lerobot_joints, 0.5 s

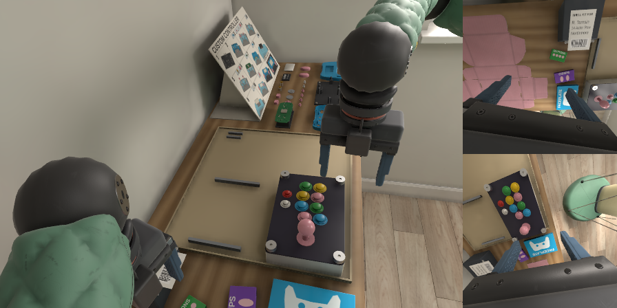R joints 102 27 -83 118 -75 95 171, 582 43 1048, 0 0 -100, -98 -19 0, 80. L joints 107 62 -94 105 100 -99 43, 742 394 1043, 0 0 -100, 0 -100 0, 110. Torso joints 547. Base. Camera 514 461 1447, 46 -61 -65, -84 -52 -11
{"right_j1.pos": 102.1, "right_j2.pos": 27.2, "right_j3.pos": -83.4, "right_j4.pos": 118.4, "right_j5.pos": -75.3, "right_j6.pos": 95.3, "right_j7.pos": 171.3, "right_grip.pos": 73, "left_j1.pos": 106.6, "left_j2.pos": 61.8, "left_j3.pos": -93.5, "left_j4.pos": 104.5, "left_j5.pos": 100.0, "left_j6.pos": -98.5, "left_j7.pos": 43.3, "left_grip.pos": 100, "t1.pos": 547.2, "forward.pos": 0.0, "left.pos": 0.0, "turn_left.pos": 0.0}

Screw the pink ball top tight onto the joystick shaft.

{"done": true}
